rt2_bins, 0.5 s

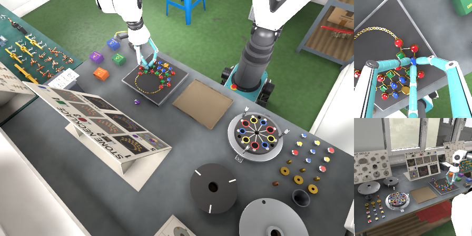R 462 -405 36, 0 1 -100, -96 -28 0, 10, tips 0 -12 200, 11 8 200, -7 5 198. Base. Camera 898 60 668, -37 -29 -88, -51 86 -7

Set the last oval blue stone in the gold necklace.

0 128 128 128 128 128 128 230 128 124 128 131 130 128 124 130 128 128 128 128
